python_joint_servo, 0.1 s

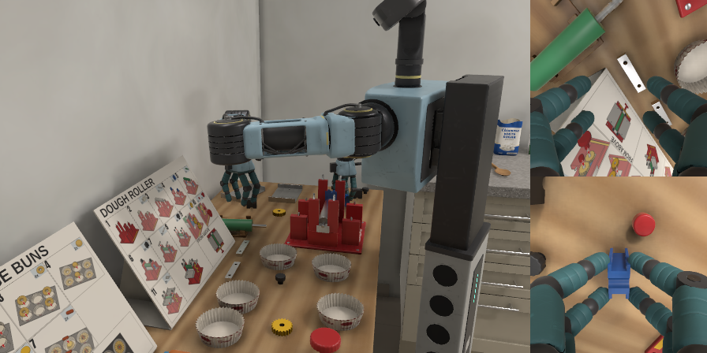R joints 79 70 -106 134 68 -74 -70, 322 -229 47, 0 -1 -100, -74 68 0, 15, tips 19 -15 131, 19 16 131, -19 16 131, -19 -15 131. L joints 87 44 -92 103 88 -92 50, 454 177 142, -7 7 -100, -98 16 8, 47, tips 19 32 131, 19 -32 131, -19 -32 131, -19 32 131. Torso joints 705. Base. Camera -318 1113 612, 56 -77 -32, -81 -58 -2
right.servo_j([1.371, 1.224, -1.851, 2.340, 1.180, -1.296, -1.219])
right.gripper.move(0.015)
right.move_thumb(0.019, -0.015, 0.131)
right.move_index(0.019, 0.016, 0.131)
right.move_middle(-0.019, 0.016, 0.131)
right.move_ring(-0.019, -0.015, 0.131)
left.servo_j([1.524, 0.772, -1.607, 1.804, 1.538, -1.607, 0.867])
left.gripper.move(0.047)
left.move_thumb(0.019, 0.032, 0.131)
left.move_index(0.019, -0.032, 0.131)
left.move_middle(-0.019, -0.032, 0.131)
left.move_ring(-0.019, 0.032, 0.131)
torso.move(0.705)
base.move(0.000, 0.000, 0.000)

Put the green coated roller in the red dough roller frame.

right.servo_j([1.441, 1.251, -1.835, 2.380, 1.250, -1.342, -1.227])
right.gripper.move(0.000)
right.move_thumb(0.019, -0.012, 0.130)
right.move_index(0.019, 0.009, 0.129)
right.move_middle(-0.019, 0.010, 0.129)
right.move_ring(-0.019, -0.010, 0.129)
left.servo_j([1.487, 0.573, -1.667, 1.498, 1.499, -1.543, 0.206])
left.gripper.move(0.048)
left.move_index(0.019, -0.031, 0.131)
base.move(0.000, 0.000, -0.001)
